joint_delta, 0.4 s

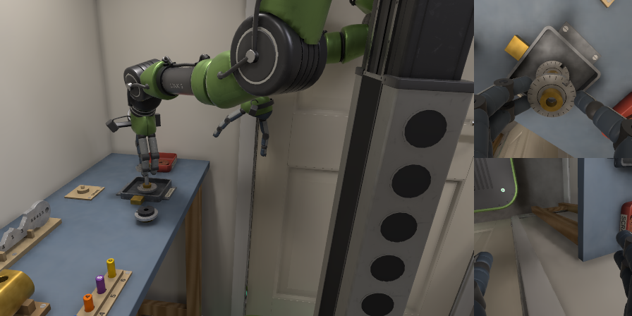R joints 0 -42 123 0 -101 0, 201 -222 112, 35 0 -94, 94 0 35, 126, tips 0 -75 146, 12 74 147, -12 74 147. L joints -38 3 82 15 -47 156, 433 -78 75, 0 0 -100, 58 -82 0, 42, tips 0 30 145, 12 -30 147, -12 -29 147. Torso joints 818. Base. Camera 139 626 385, 8 -93 -36, -99 -10 4

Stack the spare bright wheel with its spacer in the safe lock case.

Ri500500500m500500500 L500515422518561475485t500492498i500508499m500507499 B500500500
